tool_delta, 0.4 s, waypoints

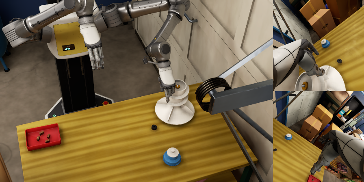R -159 1016 1224, 0 100 0, 33 0 -95, 104, tips 9 -10 133, 25 112 135, 7 113 135, -11 113 131. L 156 1334 1317, 2 100 1, -32 0 95, 39, tips 13 -14 134, 17 -90 135, 7 -47 80, -11 -43 71. Base. Camera 1544, 1 70 71, 100 -1 0

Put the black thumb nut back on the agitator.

R500500500500500500500 L553473613501501483496t500498500i499506500m500500501r500500501 B500500500
